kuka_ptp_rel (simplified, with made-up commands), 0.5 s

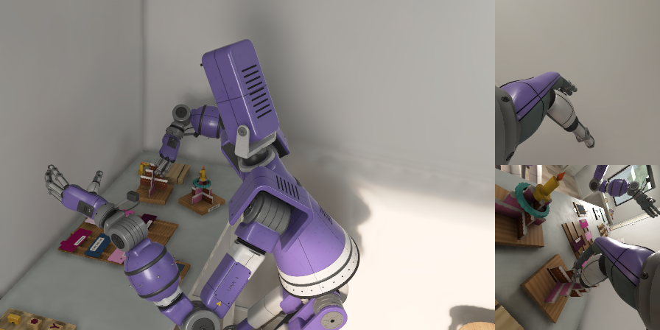R joints -8 69 42 94 116 -81 -112, 378 -458 96, 43 3 -90, -3 100 2, 0, tips 14 40 124, 22 54 125, 2 51 124, -10 42 57. L joints 57 27 2 122 63 -42 74, 549 133 413, 28 -95 17, -93 -31 -22, 96, tips 15 12 123, 21 -106 124, 4 -106 125, -13 -107 122. Torso joints 406. Base. Camera 255 1474 1166, -9 -88 -47, -100 5 8

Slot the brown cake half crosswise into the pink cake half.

R: PTP_REL {A1 0.37, A2 -0.30, A3 -1.86, A4 -0.44, A5 -0.21, A6 1.10, A7 -1.17}
R: SET_thumb({thumb_x -1.4, thumb_y -1.0, thumb_z 0.0})
R: SET_middle({middle_x 1.0, middle_y 2.8, middle_z 1.3})
R: SET_ring({ring_x 0.0, ring_y 1.0, ring_z -0.9})
L: PTP_REL {A1 -0.03, A2 0.03, A3 0.05, A4 0.04, A5 0.04, A6 0.00, A7 0.01}
